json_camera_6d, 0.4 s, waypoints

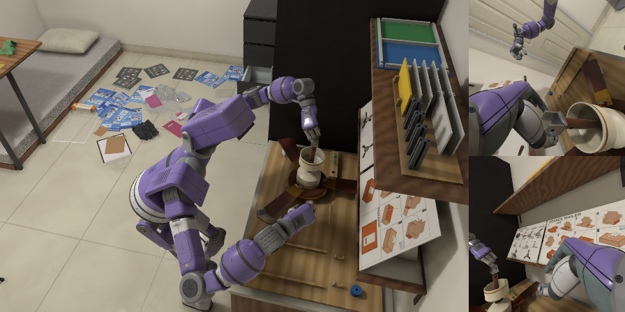R 233 168 1259, 22 -16 96, 89 -38 -27, 11, tips 15 28 124, 15 65 125, 7 44 74, -10 40 66. L 342 -77 1568, 49 71 51, 26 -67 70, 26, tips 15 -18 124, 15 -75 125, 6 -43 74, -10 -40 66. Base. Camera 2181, -1 -71 -71
{"right": {"position": [0.233, 0.168, 1.259], "rotation": [-0.404, -0.913, -0.057, 0.887, -0.376, -0.269], "gripper": 0.011, "thumb": [0.015, 0.028, 0.124], "index": [0.015, 0.065, 0.125], "middle": [0.007, 0.044, 0.074], "ring": [-0.010, 0.040, 0.066]}, "left": {"position": [0.342, -0.077, 1.568], "rotation": [-0.836, 0.207, 0.508, 0.256, -0.672, 0.695], "gripper": 0.026, "thumb": [0.015, -0.018, 0.124], "index": [0.015, -0.075, 0.125], "middle": [0.006, -0.043, 0.074], "ring": [-0.010, -0.040, 0.066]}, "base": [0.000, 0.000, 0.000]}

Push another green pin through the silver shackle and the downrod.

{"right": {"position": [0.233, 0.168, 1.259], "rotation": [-0.404, -0.913, -0.057, 0.887, -0.376, -0.270], "gripper": 0.011, "thumb": [0.015, 0.028, 0.124], "index": [0.015, 0.065, 0.125], "middle": [0.007, 0.044, 0.074], "ring": [-0.010, 0.041, 0.065]}, "left": {"position": [0.335, -0.097, 1.550], "rotation": [-0.836, 0.207, 0.508, 0.256, -0.672, 0.695], "gripper": 0.025, "thumb": [0.015, -0.019, 0.124], "index": [0.015, -0.075, 0.125], "middle": [0.006, -0.044, 0.074], "ring": [-0.010, -0.040, 0.066]}, "base": [0.000, 0.000, 0.000]}
